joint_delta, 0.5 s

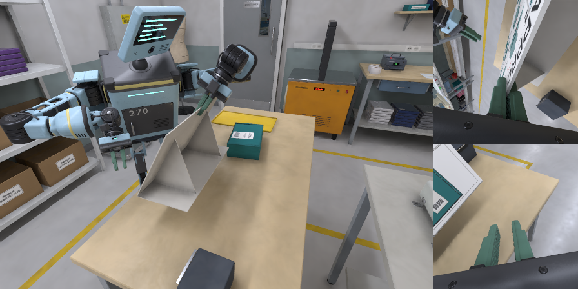R joints 112 47 -92 137 34 -90 91, 500 -168 158, 76 -1 -65, -1 -100 1, 20. L joints 134 35 -84 70 -51 84 5, 588 130 360, -1 -64 -77, 60 61 -52, 3. Torso joints 396. Base. Camera 1272 -82 650, -80 32 -51, 39 92 -2

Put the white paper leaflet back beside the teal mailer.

R502501502502502499499500 L442484488528510482408497 T499 B500500500
